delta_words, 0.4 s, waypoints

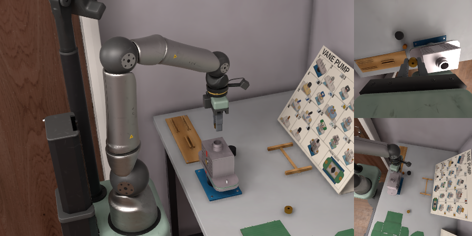R 89 962 1452, 1 100 0, 16 0 -99, 22. Base. Camera 1993, -3 54 84, 100 5 0

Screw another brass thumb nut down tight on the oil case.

R left 29 down 41 near 4 ccw 8 close 22 B500499500
